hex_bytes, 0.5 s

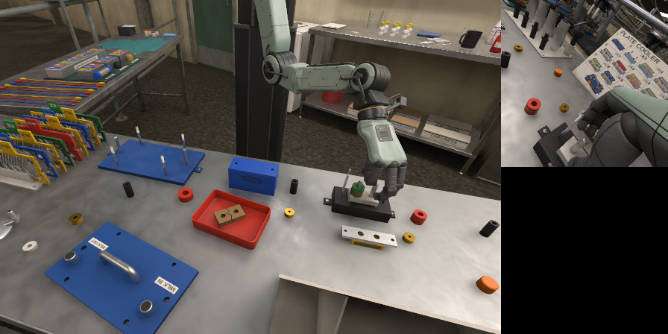R 327 427 479, 1 100 -5, 12 -5 -99, 46, tips 20 23 149, 31 88 150, 8 88 150, -13 48 79. Camera 518, 1 62 79, 100 -2 0

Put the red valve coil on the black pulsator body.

9098767BC8148167E590F7FF8137FE800800800800800800800800800
